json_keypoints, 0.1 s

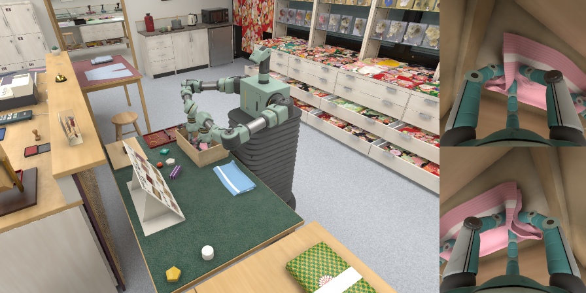R 423 -201 28, 0 0 -100, -84 -53 0, 20, tips 0 -19 146, 17 10 145, -13 7 145. L 417 -41 29, 0 0 -100, 88 -47 0, 24, tips 0 21 146, 19 -10 146, -15 -9 146. Base. Camera 998 1226 972, -39 -74 -55, -87 49 -4
{"right": {"points": [423.6, -201.7, 148.5, 440.4, -190.8, 28.5, 406.6, -212.1, 28.5], "thumb": [0.0, -19.2, 145.9], "index": [17.1, 9.7, 145.4], "middle": [-13.0, 7.4, 145.5]}, "left": {"points": [417.1, -41.9, 148.6, 436.1, -51.7, 28.5, 397.2, -31.1, 28.7], "thumb": [0.0, 21.0, 146.4], "index": [18.7, -10.3, 146.2], "middle": [-15.1, -9.1, 145.6]}, "base": [0.0, 0.0, 0.000]}

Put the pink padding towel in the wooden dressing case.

{"right": {"points": [423.4, -201.6, 148.6, 454.5, -181.7, 28.6, 392.1, -221.2, 28.6], "thumb": [0.0, -34.8, 146.7], "index": [31.1, 17.8, 146.4], "middle": [-30.5, 17.4, 147.1]}, "left": {"points": [417.0, -41.9, 148.7, 448.6, -58.5, 28.5, 384.7, -24.6, 28.8], "thumb": [0.0, 34.3, 146.3], "index": [29.3, -16.9, 146.2], "middle": [-30.4, -17.3, 146.7]}, "base": [0.0, -0.1, 0.000]}
